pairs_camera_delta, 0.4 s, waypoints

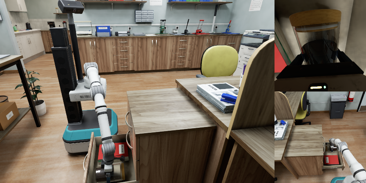R -186 541 1020, -7 91 41, 14 42 -90, 100. Camera 955, -1 -91 -41

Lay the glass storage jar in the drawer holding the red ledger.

position x=+0 y=-1 z=-1 rotation rx=-0.1 ry=-0.1 rz=+0.2 grip=-10
